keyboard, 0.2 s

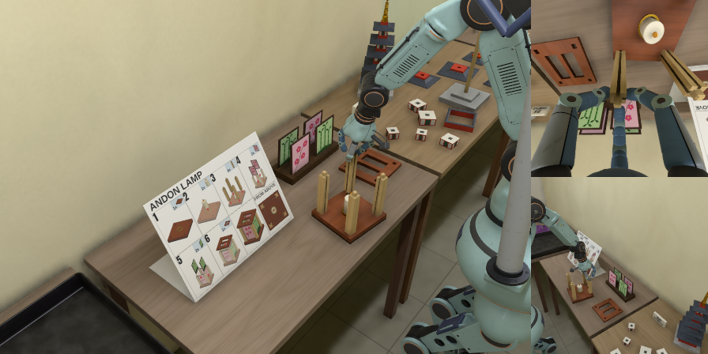R 234 923 1231, -15 97 22, -97 -10 -21, 24, tips 0 -22 147, 15 9 147, -19 11 147. Base. Camera 1104, -1 63 77, 100 2 0

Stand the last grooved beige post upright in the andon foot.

> x15
